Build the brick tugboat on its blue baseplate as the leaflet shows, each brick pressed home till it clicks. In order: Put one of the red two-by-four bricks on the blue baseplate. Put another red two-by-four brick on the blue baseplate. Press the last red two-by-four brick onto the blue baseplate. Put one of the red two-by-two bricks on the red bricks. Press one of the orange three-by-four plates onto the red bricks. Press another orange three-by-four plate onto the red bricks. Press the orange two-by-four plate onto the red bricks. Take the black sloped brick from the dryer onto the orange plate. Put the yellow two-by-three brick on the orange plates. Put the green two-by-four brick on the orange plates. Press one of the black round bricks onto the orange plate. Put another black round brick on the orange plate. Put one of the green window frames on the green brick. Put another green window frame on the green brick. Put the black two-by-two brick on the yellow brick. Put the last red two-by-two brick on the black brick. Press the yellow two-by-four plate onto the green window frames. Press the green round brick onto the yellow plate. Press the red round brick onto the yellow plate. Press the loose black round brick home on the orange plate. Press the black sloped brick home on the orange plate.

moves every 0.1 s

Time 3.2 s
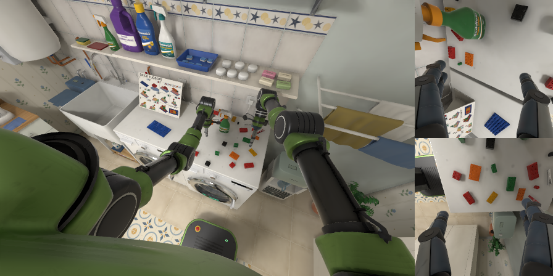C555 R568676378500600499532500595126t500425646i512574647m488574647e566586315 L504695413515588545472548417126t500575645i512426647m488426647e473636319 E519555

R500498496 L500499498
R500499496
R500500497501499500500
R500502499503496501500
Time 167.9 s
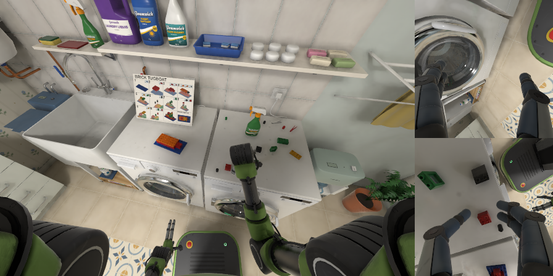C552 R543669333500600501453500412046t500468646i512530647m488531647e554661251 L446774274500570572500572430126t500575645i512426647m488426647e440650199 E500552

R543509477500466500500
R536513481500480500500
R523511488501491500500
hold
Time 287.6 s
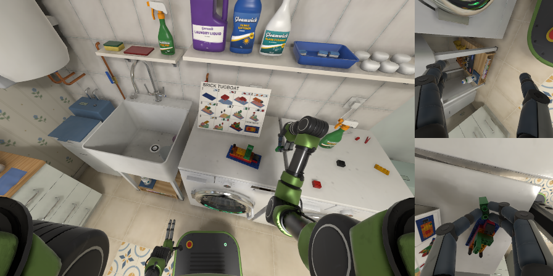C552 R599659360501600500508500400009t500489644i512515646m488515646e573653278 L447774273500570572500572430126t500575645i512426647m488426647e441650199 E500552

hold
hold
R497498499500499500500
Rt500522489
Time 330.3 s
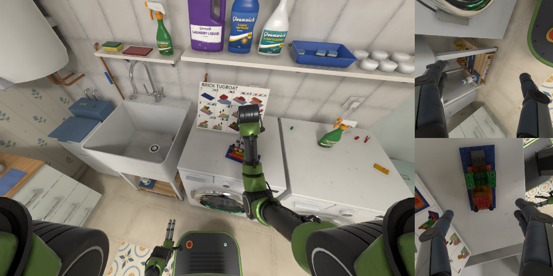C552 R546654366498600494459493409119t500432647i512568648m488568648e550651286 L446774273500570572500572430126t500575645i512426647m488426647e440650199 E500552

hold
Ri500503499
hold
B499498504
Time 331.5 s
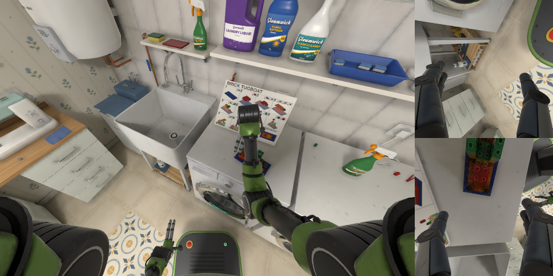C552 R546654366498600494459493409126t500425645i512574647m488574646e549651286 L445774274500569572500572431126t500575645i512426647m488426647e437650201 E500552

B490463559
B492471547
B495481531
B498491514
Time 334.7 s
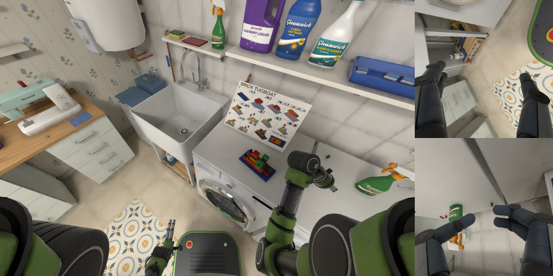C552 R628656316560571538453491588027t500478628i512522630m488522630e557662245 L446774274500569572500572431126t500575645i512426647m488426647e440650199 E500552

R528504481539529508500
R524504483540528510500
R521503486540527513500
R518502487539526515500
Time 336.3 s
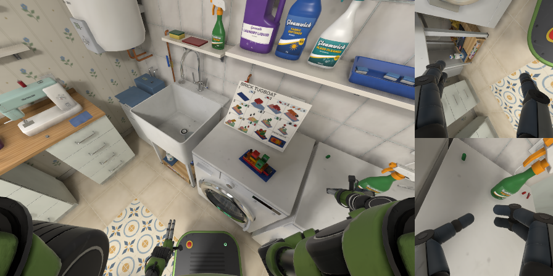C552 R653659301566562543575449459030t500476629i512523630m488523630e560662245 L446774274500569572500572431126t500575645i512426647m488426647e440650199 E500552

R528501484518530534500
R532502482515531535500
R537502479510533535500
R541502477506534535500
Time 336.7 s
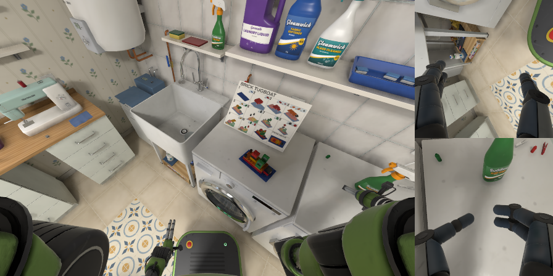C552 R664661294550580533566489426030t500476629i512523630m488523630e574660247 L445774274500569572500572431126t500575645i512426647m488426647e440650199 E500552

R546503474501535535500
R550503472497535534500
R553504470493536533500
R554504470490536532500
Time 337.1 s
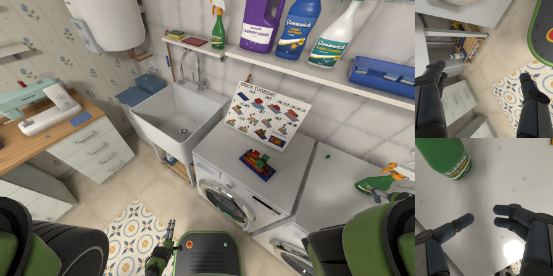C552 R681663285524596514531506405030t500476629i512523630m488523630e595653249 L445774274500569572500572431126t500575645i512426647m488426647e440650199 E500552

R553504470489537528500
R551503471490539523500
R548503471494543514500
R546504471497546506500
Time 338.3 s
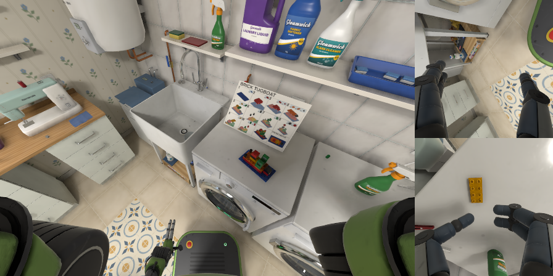C552 R732670253498600501406499466030t500476629i512523630m488523630e629625245 L445774274500569572500572431126t500575645i512426647m488426647e439650199 E500552

R522513485498508498500
R510507492
hold
hold
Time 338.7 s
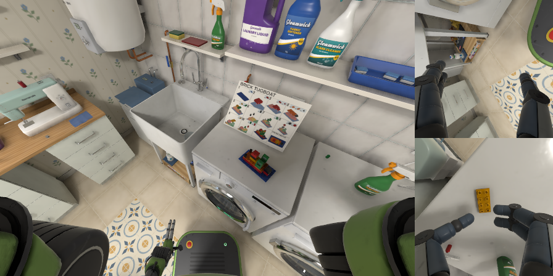C552 R737673250500600500405499470030t500476629i512523630m488523630e633620244 L445774274500569572500572431126t500575645i512426647m488426647e439650199 E500552

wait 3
R499499501
hold
hold
R498512501501500500500
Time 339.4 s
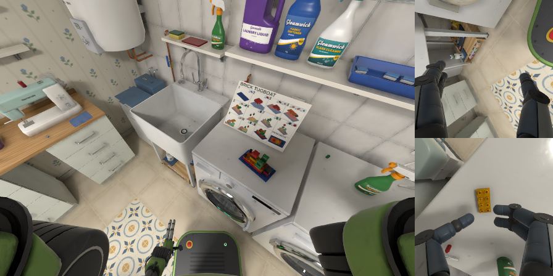C552 R737673251500600499405500470030t500476629i512523630m488523630e633620244 L445774274500569572500572431126t500575645i512426647m488426647e439650199 E500552

R497525501
R497536501
R498536501
R498530501
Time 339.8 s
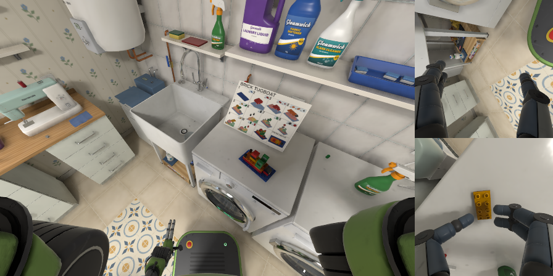C552 R736683251499600500405500470030t500476629i512523630m488523630e633620244 L445774274500569572500572431126t500575645i512426647m488426647e439650199 E500552

R498523500
R499513500
hold
hold
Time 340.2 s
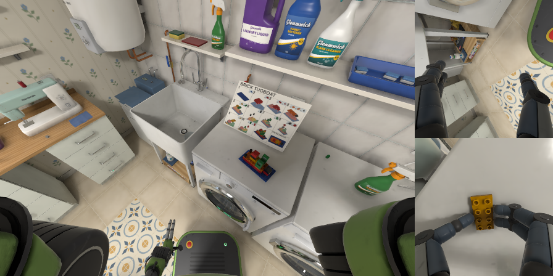C552 R736689251500600500405500470030t500476629i512523630m488523630e634619244 L445774274500569572500572431126t500575645i512426647m488426647e439650199 E500552

R499499500
hold
Rt500504500i500496500m500496500
Rt500512500i500488500m500489500
Rm500489500
Rt500500499i500500499m500500499
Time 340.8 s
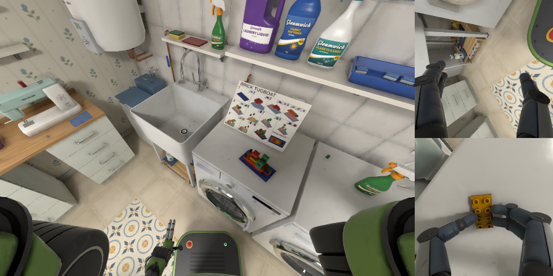C552 R737688251500600500405500470020t500481631i512519633m488519632e634619245 L445774274500569572500572431126t500575645i512426647m488426647e440650199 E500552

R498503500t500499498i500500498m500500498
Rt500500497i500500497
Rt500504499i500497499m500497499
R498500500t500503500
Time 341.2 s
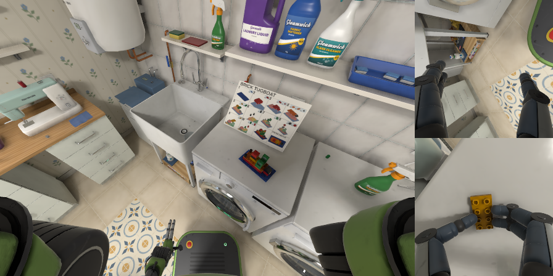C552 R736689251500600500405500470021t500481628i512520630m488520630e634619244 L445774274500569572500572431126t500575645i512426647m488426647e439650199 E500552

R498499500
R498497500i500496499
R498493500
R499486500
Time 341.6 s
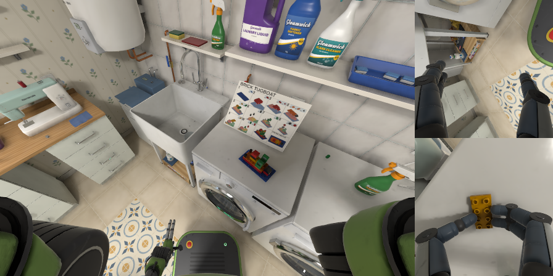C552 R736688251500600500405500470021t500481629i512519631m488519630e634620244 L445774274500569572500572431126t500575645i512426647m488426647e439650199 E500552

R499480500
R499474500
R498473500
R498479500
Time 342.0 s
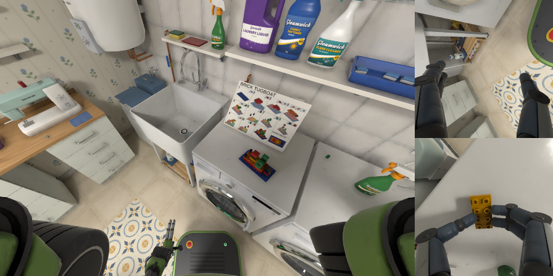C552 R736680251500600500405500470021t500481629i512519631m488519630e633621244 L445774274500569572500572431126t500575645i512426647m488426647e439650199 E500552

R499488500
hold
hold
hold
R488487508500499500500
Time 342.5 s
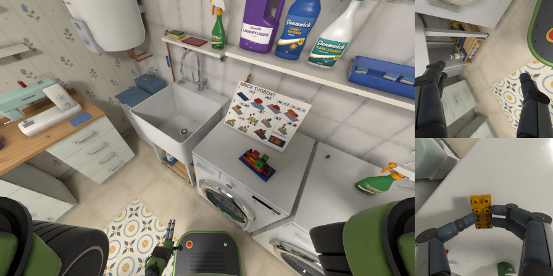C552 R736678251500600500405500470021t500481629i512519631m488519630e633621244 L445774274500569572500572431126t500575645i512426647m488426647e439650199 E500552

R475476517500498500500
R456474531500494500500
R442480540500490500500
R432487547500486500500
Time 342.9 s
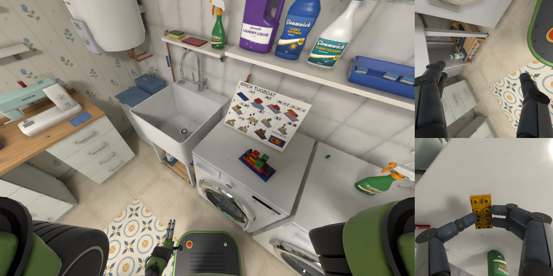C552 R725671259501600500406501465021t500480629i512519631m488519630e623632248 L445774274500569572500572431126t500575645i512426647m488426647e439650199 E500552

R428491550500484500500
R427492551500482501500
R427493551500480501500
R427493551500479501500
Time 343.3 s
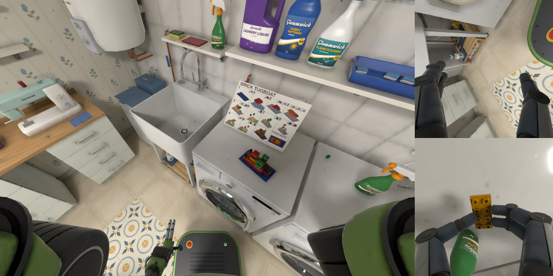C552 R701668276501600500415501447021t500480629i512519631m488519630e607646253 L445774274500569572500572431126t500575645i512426647m488426647e439650199 E500552

R426493550500478501500
R426492551500477501500
R426492551501476501500t500504498i500498499
R427493551501475501500
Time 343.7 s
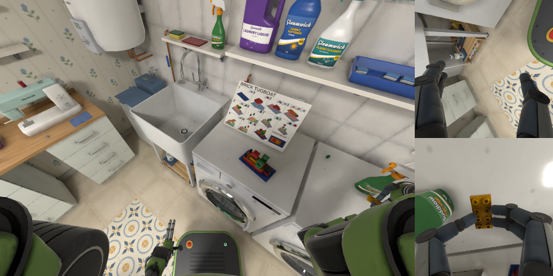C552 R676665293502600500432501427021t500481629i512519631m488519630e593653256 L445774274500570572500572430126t500575645i512426647m488426647e440650199 E500552

R427493551501475501500
R427492551500474501500
R426492551500474501500
R426492551500474501500
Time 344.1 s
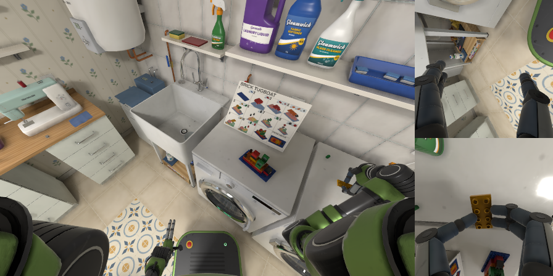C552 R652663310502600500457501410021t500481629i512519631m488519630e582656259 L445774274500570572500572430126t500575645i512426647m488426647e440650199 E500552

R426493551501474501500
R427493551501474501500
R427493551501474501500
R427492551501475501500
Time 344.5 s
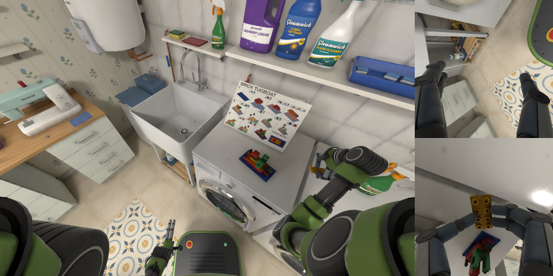C552 R628661328501600501485501401021t500481629i512519631m488519630e575658262 L445774274500570572500572430126t500575645i512426647m488426647e440650199 E500552

R426492551501475501500
R427492551501476501500
R427492551501477501500
R427492551501478501500
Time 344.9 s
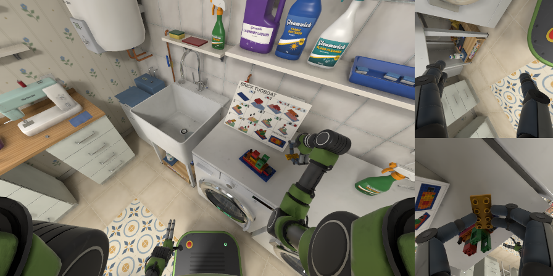C552 R603658345501600502513501401021t500481629i512519631m488519630e571657269 L445774274500570572500572430126t500575645i512426647m488426647e440650199 E500552

R426492550501479501500
R427492551501480501500
R427492550501481501500
R430492548501483501500
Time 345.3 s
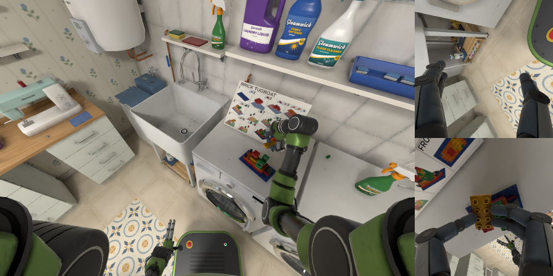C552 R579656362500600502536502407021t500481629i512519631m488519630e567654279 L446774274500570572500572430126t500575645i512426647m488426647e440650199 E500552

R434493545501486501500
R444494539501490501500
R454495531
R471496519
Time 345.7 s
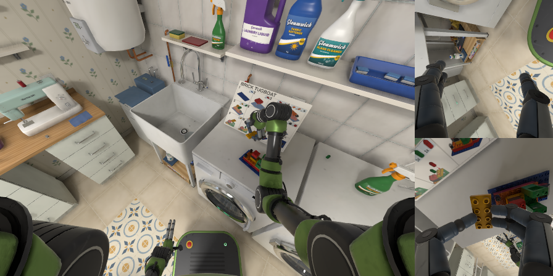C552 R559654376499600502548502412021t500481629i512519631m488519630e561649290 L446774273500570572500572430126t500575645i512426647m488426647e440650199 E500552

hold
hold
hold
hold
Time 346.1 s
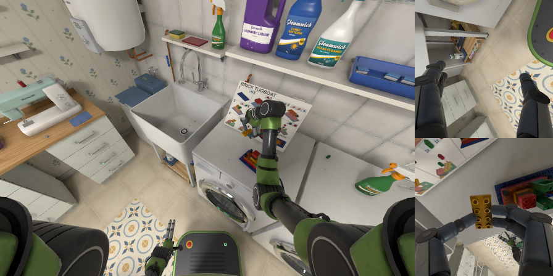C552 R556653378499600502549503413021t500481629i512519631m488519630e560648291 L446774273500570572500572430126t500575645i512426647m488426647e440650199 E500552

hold
hold
R501499499
hold
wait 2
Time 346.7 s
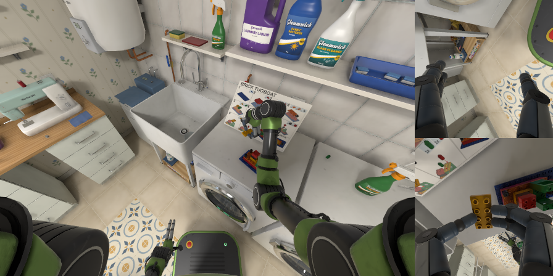C552 R556653378499600503549503413021t500481629i512519631m488519630e560648291 L446774273500570572500572430126t500575645i512426647m488426647e440650199 E500552

hold
B495495503
B487487509
R501499497 B477477515
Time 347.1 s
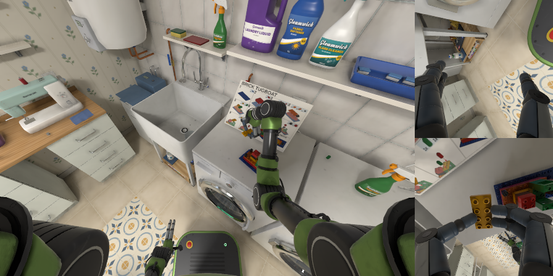C552 R557654377499600502549502413021t500481629i512519631m488519630e561648290 L447774272500570572500572430126t500575645i512426647m488426647e440650198 E500552

B469469521
B461462525
Rt500505497 B456456529
B454453531
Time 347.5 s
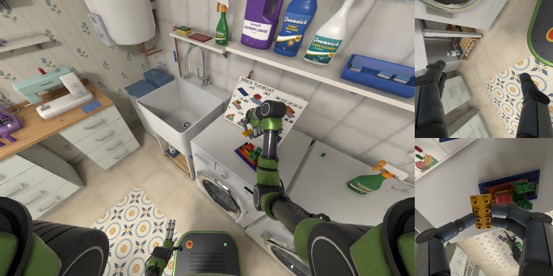C552 R556653378499600503549503413021t500481629i512519631m488519631e559648293 L446774273500569572500572431126t500575645i512426647m488426647e438650202 E500552

B454452532
B455454531
B457457529
B462462525
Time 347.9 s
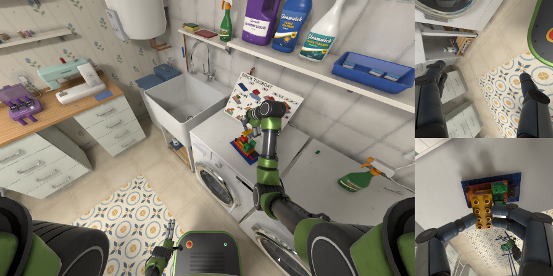C552 R556654378499600503549503413021t500481629i512519631m488519631e558648293 L445774274500569572500572431126t500575645i512426647m488426647e437650202 E500552

B469469521
B478478515
B487487509
hold
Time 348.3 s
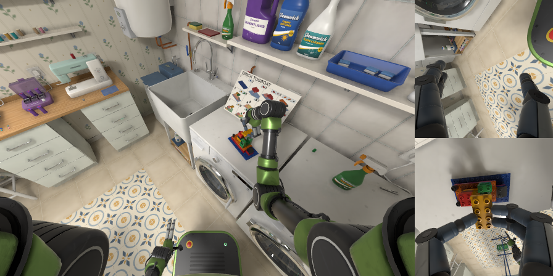C552 R555653378498600503549503413021t500481629i512519631m488519631e558648292 L445774274500569572500572431126t500575645i512426647m488426647e439650200 E500552

hold
hold
hold
hold
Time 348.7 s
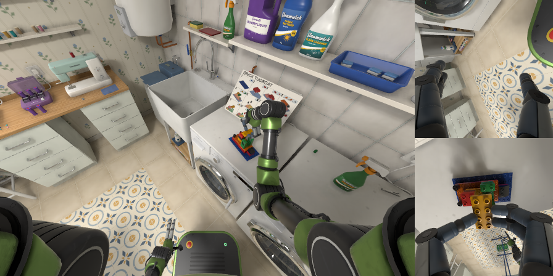C552 R556654378499600502549503413021t500481629i512519631m488519631e560648291 L446774273500570572500572430126t500575645i512426647m488426647e440650198 E500552

hold
hold
hold
hold
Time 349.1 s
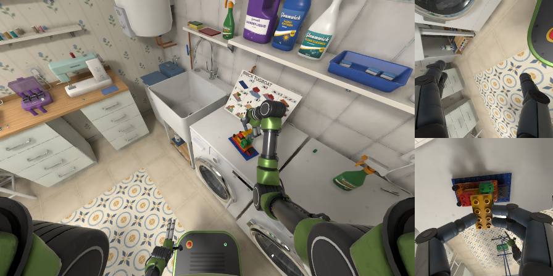C552 R556654378499600502549503413021t500481629i512519631m488519631e560648291 L446774273500570572500572430126t500575645i512426647m488426647e440650199 E500552

hold
hold
R505504497
R509511496
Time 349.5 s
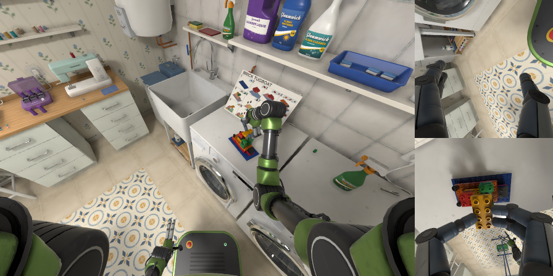C552 R557654378499600503549503413021t500481629i512519631m488519631e560648291 L446774273500570572500572430126t500575645i512426647m488426647e440650199 E500552

R509518496500501500500
R505521497
R502516498
R500509499
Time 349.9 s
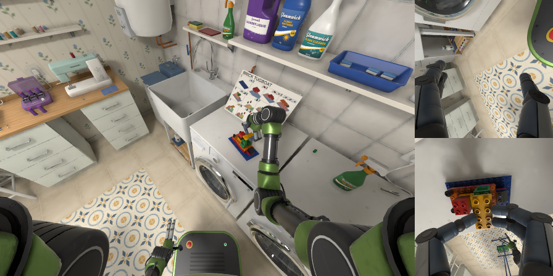C552 R559661377499600502548503412021t500481629i512519631m488519631e560650287 L446774273500570572500572430126t500575645i512426647m488426647e440650199 E500552

hold
hold
hold
R500506498499499499500
R500512498498499498500
